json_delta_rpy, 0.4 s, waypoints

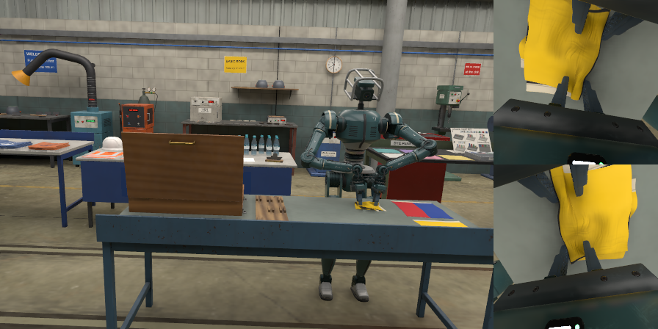R 342 -47 5, 8 14 -99, 100 -1 8, 29. L 349 45 6, 9 -14 -99, -100 2 -10, 27. Base. Camera 2496 -734 663, -98 0 -20, -1 100 3

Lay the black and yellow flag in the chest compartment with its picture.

{"right": {"position": {"x": 4.0, "y": 0.0, "z": -2.0}, "rotation": {"roll": -0.2, "pitch": -0.2, "yaw": -0.1}, "grip": 0.21}, "left": {"position": {"x": 6.0, "y": 0.1, "z": -2.0}, "rotation": {"roll": -0.2, "pitch": 0.1, "yaw": -0.2}, "grip": 0.19}, "base": {"forward": 0.0, "left": -0.3, "turn_left": 0.0}}
